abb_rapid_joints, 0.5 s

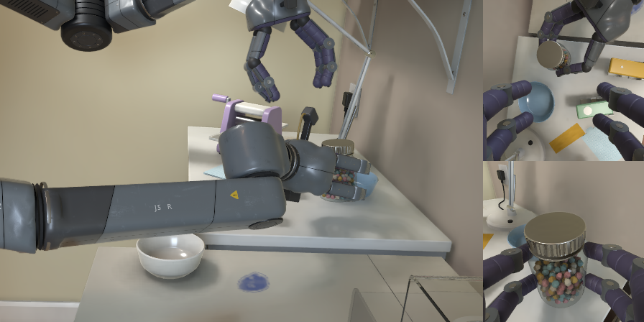R joints 33 -2 -33 59 -114 26 -150, 796 228 90, 61 73 -31, 78 -61 9, 55, tips 22 -43 175, 22 32 175, -22 34 175, -22 -42 176. L joints 45 50 -24 91 -118 94 -146, 707 296 232, 35 -15 -92, -91 -28 -30, 79, tips 22 50 176, 22 -49 176, -22 -49 176, -22 49 176. Torso joints 617. Camera 636 -694 390, -2 95 -30, 100 4 8
T_ROB_R: MoveAbsJ [32.7,-2.5,-32.9,58.6,-114.3,26.5,-149.7], vmax, fine, tool0;
T_ROB_R: g_MoveTo 55.0;
T_ROB_R: Set_thumb [22.1,-42.5,175.1];
T_ROB_R: Set_index [22.1,31.6,174.5];
T_ROB_R: Set_middle [-22.1,34.3,174.8];
T_ROB_R: Set_ring [-22.1,-41.6,176.1];
T_ROB_L: MoveAbsJ [45.2,49.5,-23.6,91.2,-117.9,94.1,-146.4], vmax, fine, tool0;
T_ROB_L: g_MoveTo 79.2;
T_ROB_L: Set_thumb [22.1,49.7,175.8];
T_ROB_L: Set_index [22.1,-48.7,175.9];
T_ROB_L: Set_middle [-22.1,-48.7,175.9];
T_ROB_L: Set_ring [-22.1,48.8,175.9];
Set_torso [617.2];

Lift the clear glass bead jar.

T_ROB_R: MoveAbsJ [31.9,-3.1,-37.1,60.9,-109.6,20.7,-164.3], vmax, fine, tool0;
T_ROB_R: g_MoveTo 39.5;
T_ROB_R: Set_thumb [22.1,-17.6,169.1];
T_ROB_R: Set_index [22.1,-10.4,157.5];
T_ROB_R: Set_middle [-22.1,-9.8,157.8];
T_ROB_R: Set_ring [-22.1,10.4,157.2];
T_ROB_L: MoveAbsJ [53.2,43.8,-30.0,84.1,-123.5,96.9,-149.7], vmax, fine, tool0;
T_ROB_L: g_MoveTo 71.4;
T_ROB_L: Set_thumb [22.1,45.3,175.7];
T_ROB_L: Set_index [22.1,-45.4,175.9];
T_ROB_L: Set_middle [-22.1,-45.4,175.9];
T_ROB_L: Set_ring [-22.1,45.4,175.9];
